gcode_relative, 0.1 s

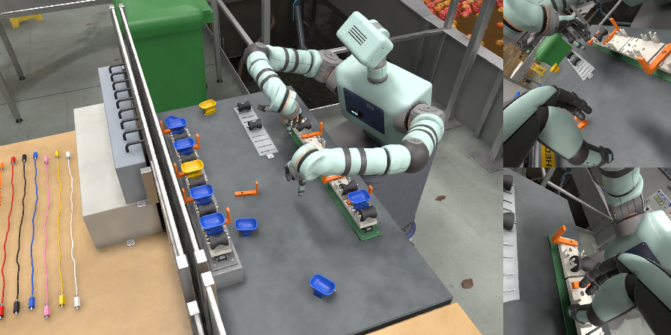R 421 -76 973, -1 1 -100, -93 -36 1, 25, tips 13 21 105, 18 59 105, 3 58 105. L 606 148 992, 0 0 -100, 33 94 0, 53, tips 13 -6 104, 18 -72 105, 3 -72 105. Base. Camera 1245 803 1904, -43 -59 -68, -79 61 -2

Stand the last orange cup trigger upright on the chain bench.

T1 G91 G1 X10.3 Y2.3 Z-2.3 A-0.1 B-0.1 C-6.7 S25.4
T2 G91 G1 X0.0 Y0.0 Z0.0 A0.0 B0.0 C0.0 S53.1
